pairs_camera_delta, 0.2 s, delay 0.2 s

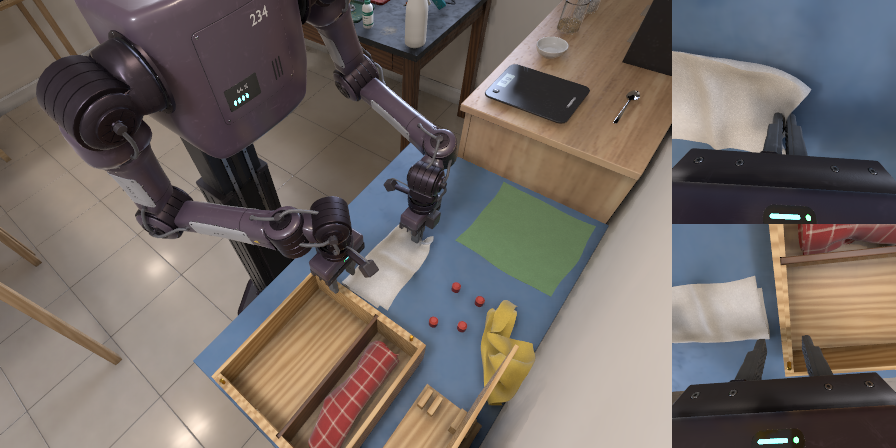R 13 115 865, 11 58 81, -65 66 -39, 44. L 210 32 1053, 6 63 77, 65 -61 45, 4. Base. Camera 901, -10 -59 -80

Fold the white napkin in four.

R: position x=+0 y=+0 z=+0 | L: position x=-1 y=+1 z=+3 rotation rx=+0.2 ry=+0.0 rz=+0.0 grip=+2 | base forward=+0 left=+0 turn_left=+0.0
